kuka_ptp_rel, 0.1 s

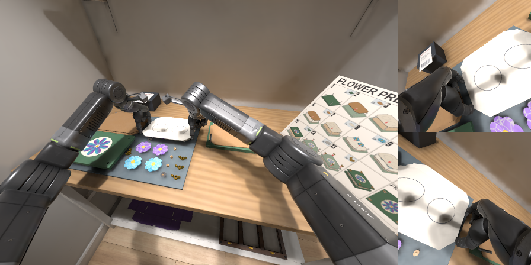R joints 91 4 -65 69 44 -93 66, 640 25 44, -11 9 -99, 98 -18 -12, 40, tips 13 9 124, 14 84 125, 6 44 74, -10 40 66, -21 39 60. L joints 82 32 -44 68 56 -85 14, 679 255 44, -14 -4 -99, -98 17 13, 40, tips 14 -9 124, 14 -84 125, 6 -43 75, -10 -40 66, -21 -39 60. Torso joints 165. Base. Head 0 30. Camera 183 2 432, 76 0 -65, 0 -100 0

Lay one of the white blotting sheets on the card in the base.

R: PTP_REL {A1 0.31, A2 0.32, A3 0.08, A4 1.17, A5 -0.37, A6 -0.34, A7 0.47}
R: GRIP(39.6)
L: PTP_REL {A1 0.25, A2 0.90, A3 -0.56, A4 1.53, A5 0.30, A6 0.86, A7 0.78}
L: GRIP(39.5)
